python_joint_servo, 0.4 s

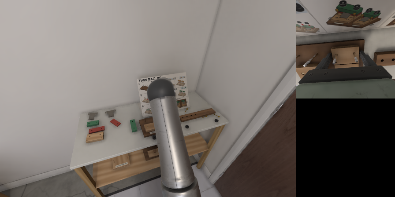R joints 2 45 -27 88 24 53 -36, 588 -201 34, 0 0 -100, -1 -100 0, 90. Torso joints 451. Base. Camera 16 123 678, 77 -25 -59, -31 -95 0
arm.servo_j([0.034, 0.786, -0.476, 1.532, 0.417, 0.926, -0.636])
arm.gripper.move(0.090)
torso.move(0.451)
base.move(0.000, 0.000, 0.000)

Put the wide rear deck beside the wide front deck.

arm.servo_j([-0.014, 0.707, -0.494, 1.582, 0.387, 0.950, -0.599])
